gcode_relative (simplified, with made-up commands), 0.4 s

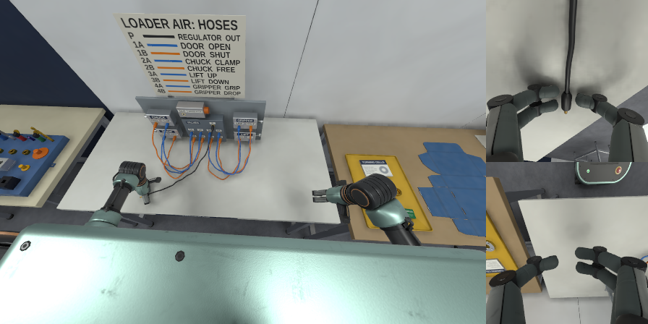R 329 -299 185, 24 1 -97, -3 100 0, 22, tips 0 -20 129, 12 19 130, -12 19 130. L 355 498 2, -11 22 -97, -89 -46 0, 22, tips 0 20 129, 12 -18 130, -12 -19 131. Base. Camera 118 4 790, 50 3 -86, 6 -100 0

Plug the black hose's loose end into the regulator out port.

T1 G91 G1 X0.0 Y0.0 Z0.0 A0.0 B0.0 C0.0 S22.4
T2 G91 G1 X1.3 Y-2.7 Z0.0 A0.0 B-0.1 C0.5 S9.9
T2 M100 (thumb) 0.0 -6.1 0.0
T2 M100 (index) 0.0 7.8 0.4
T2 M100 (middle) 0.0 8.1 0.4
